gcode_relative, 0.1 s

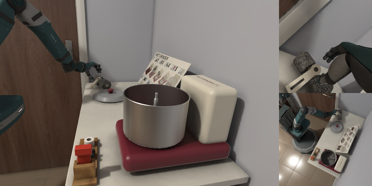R 438 512 874, 41 45 -79, 44 67 60, 54, tips 15 12 124, 21 81 126, 4 82 125. Base. Camera 556 -629 1149, 15 93 -33, 99 -14 4

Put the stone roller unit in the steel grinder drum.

G91 G1 X-0.3 Y0.0 Z-0.1 A0.1 B-0.2 C0.0 S54.5
